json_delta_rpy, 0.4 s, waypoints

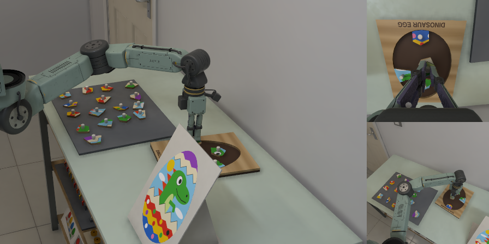R 768 -116 905, -1 0 -100, 12 99 0, 9. Base. Camera 126 -1505 1766, 35 81 -47, 92 -39 2

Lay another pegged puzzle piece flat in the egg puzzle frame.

{"arm": {"position": {"x": 1.2, "y": -38.7, "z": -9.8}, "rotation": {"roll": -0.4, "pitch": -0.1, "yaw": -15.0}, "grip": 0.00}}
